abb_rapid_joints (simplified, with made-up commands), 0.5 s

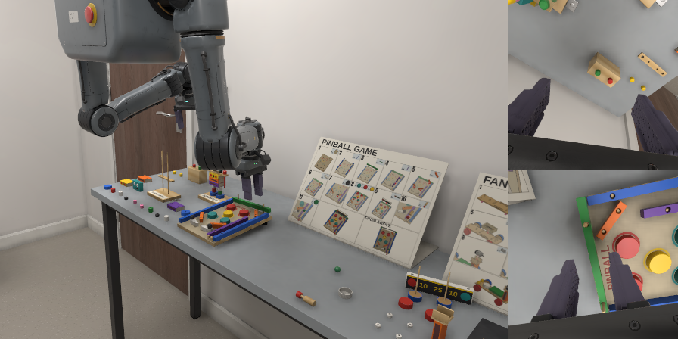R joints 4 4 -32 90 -17 -90 -40, 400 -67 87, 7 -8 -99, -100 1 -7, 37. L joints -3 4 4 120 4 -104 19, 434 302 251, 22 7 -97, -43 90 -3, 94. Torso joints 615. Base. Camera -486 -938 536, 68 67 -28, 71 -71 3
T_ROB_R: MoveAbsJ [4.2,4.4,-32.0,89.8,-16.9,-90.1,-40.4], v10, fine, tool0;
T_ROB_R: g_MoveTo 36.7;
T_ROB_L: MoveAbsJ [-3.0,4.1,3.6,119.7,4.5,-104.3,18.9], v10, fine, tool0;
T_ROB_L: g_MoveTo 94.0;
Set_torso [615.2];
Set_base [0.0,0.0,0.0];

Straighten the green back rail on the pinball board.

T_ROB_R: MoveAbsJ [4.8,5.0,-32.8,86.6,-16.8,-86.5,-40.3], v40, fine, tool0;
T_ROB_R: g_MoveTo 20.7;
